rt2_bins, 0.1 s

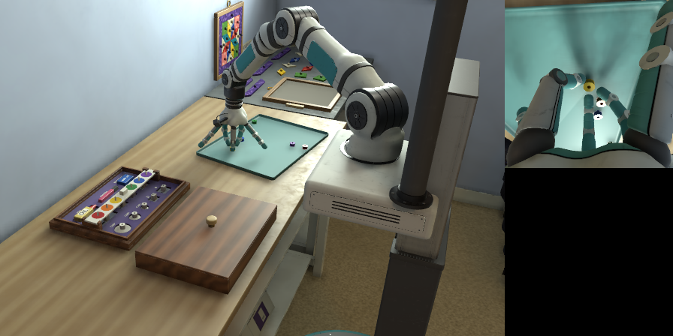R 589 -393 26, 0 0 -100, 40 -92 0, 28, tips 0 -22 147, 113 -37 129, 13 18 147, -13 18 147, -113 -37 129. Base. Camera -75 1198 866, 30 -83 -48, -93 -36 4

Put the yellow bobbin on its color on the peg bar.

0 128 128 127 128 128 128 209 128 128 128 128 128 128 128 128 128 128 128 128 128 128 128 128 128 128
